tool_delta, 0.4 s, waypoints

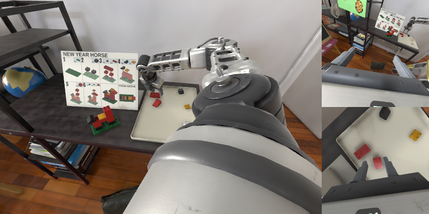R -20 433 594, 22 91 34, 84 0 -55, 46. L -436 247 -303, -9 34 94, 99 -4 11, 110. Base. Head -62 43. Camera 523, 0 68 74, 100 0 0

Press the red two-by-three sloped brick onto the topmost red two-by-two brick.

R490502541499500503500 L500500500 B500500500
